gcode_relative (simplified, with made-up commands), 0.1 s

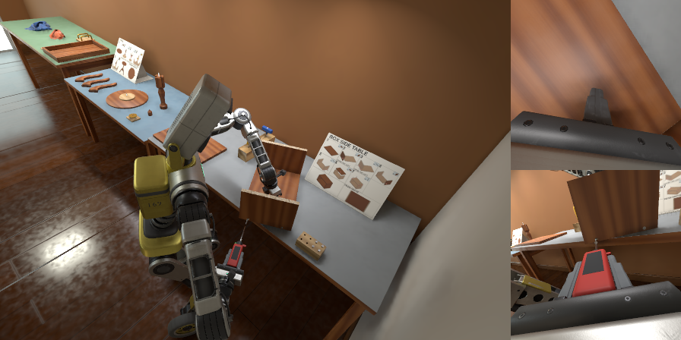R 212 -178 751, 51 86 1, 86 -51 0, 42. L 482 74 772, 32 6 -95, 17 -99 0, 0. Base. Camera 17 -752 1780, 28 69 -66, 95 -30 9

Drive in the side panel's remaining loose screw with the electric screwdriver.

T1 G91 G1 X1.2 Y2.9 Z0.5 A0.0 B0.0 C0.0 S31.7
